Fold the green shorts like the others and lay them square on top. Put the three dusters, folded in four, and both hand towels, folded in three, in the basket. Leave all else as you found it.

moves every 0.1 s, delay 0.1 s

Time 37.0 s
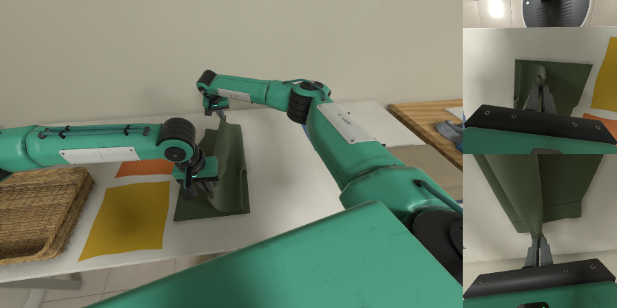C550 R491633420522594527402521505004e555566352 L484615312523597501403523502007e381559294 E482550

R491512497503498490500 L481522495501496488500
R492511497503498490500 L481522495501497488500
R492511497503498491500 L482523495501497488500
R492511498502498491500 L482523496501497488500
R493511498502499490500 L482523496501498489500
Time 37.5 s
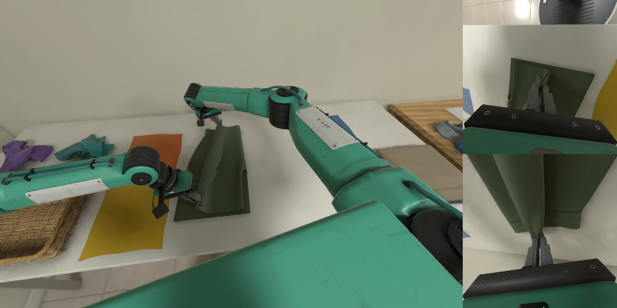C550 R486640419537587533408539503004e541569350 L473628310545589505411545497006e363574273 E482550

R494511498502499490500 L483523497500498489500e481514463
R494511498502499490500 L483524497500498489500e485511466
R494511498502499490500 L484524497500498489500e488513467
R495510498502499491500 L485523496499498490500
R496508497502499492500 L487520497499499492500
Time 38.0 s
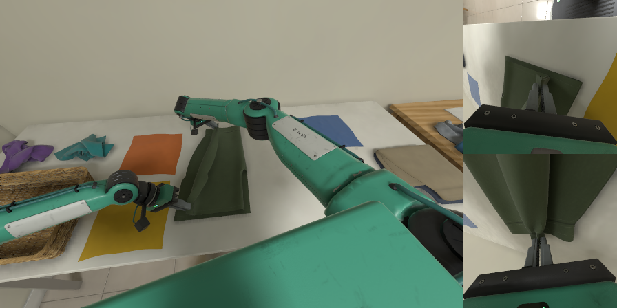C550 R482646419552577536417555502004e524575344 L463642308562578507422563494006e354583253 E482550

R498505498502500494500 L491515498500500494500
R500504498501500496500 L495511498500499496500
L498505499500499498500
L500501499
hold
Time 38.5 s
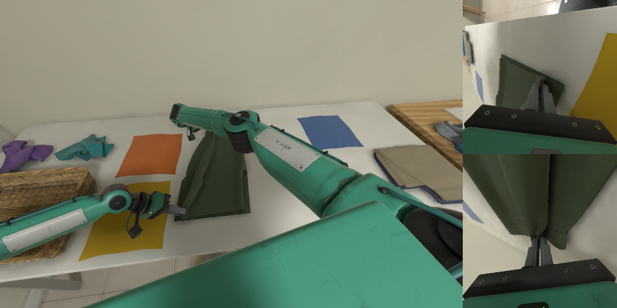C550 R480650418559571538422563503004e513580338 L458650308570571508430571492006e352587245 E482550

hold
hold
hold
R502498498501500500521 L501499499500501500518
R501498498500500500500 L501498499
R500497498500500500520 L499497499500500500513
